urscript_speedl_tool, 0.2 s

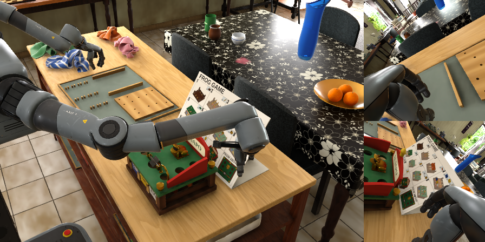R 175 755 830, 0 100 0, 16 0 99, 50, tips 16 14 123, 27 80 125, 6 80 125, -13 40 67. L -425 808 1615, 0 100 1, -63 1 -78, 21, tips 17 -28 124, 25 -66 124, 6 -66 125, -13 -41 66. Base. Camera 983, 0 58 82, 100 1 0

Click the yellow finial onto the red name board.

speedl(in_tool([0.000, -0.001, 0.014, 0.01, 0.02, 0.02]), a=5) # right
rq_move(122) # right
set_thumb([0.000, 0.000, 0.000]) # right
set_index([0.000, 0.000, 0.000]) # right
set_middle([0.000, 0.000, 0.000]) # right
set_ring([0.000, 0.000, 0.000]) # right
speedl(in_tool([0.000, 0.000, 0.000, 0.00, 0.00, 0.00]), a=5) # left
rq_move(200) # left
set_thumb([0.000, 0.000, 0.000]) # left
set_index([0.000, 0.000, 0.000]) # left
set_middle([0.000, 0.000, 0.000]) # left
set_ring([0.000, 0.000, 0.000]) # left
set_base([0.000, 0.000, 0.00])
